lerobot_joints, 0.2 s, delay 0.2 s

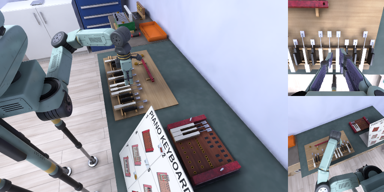R joints -85 105 66 122 65 101 -42, 569 128 102, 1 0 -100, 0 -100 0, 19. Torso joints 590. Base. Camera 497 -503 641, 16 66 -73, 96 -28 -4
{"j1.pos": -85.3, "j2.pos": 104.9, "j3.pos": 66.5, "j4.pos": 122.1, "j5.pos": 64.8, "j6.pos": 100.5, "j7.pos": -42.3, "grip.pos": 16, "t1.pos": 589.9, "forward.pos": 0.0, "left.pos": 0.0, "turn_left.pos": 0.0}

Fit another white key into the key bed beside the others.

{"j1.pos": -96.6, "j2.pos": 103.7, "j3.pos": 66.9, "j4.pos": 124.3, "j5.pos": 65.4, "j6.pos": 100.4, "j7.pos": -32.9, "grip.pos": 16, "t1.pos": 590.2, "forward.pos": 0.0, "left.pos": 0.1, "turn_left.pos": 0.0}
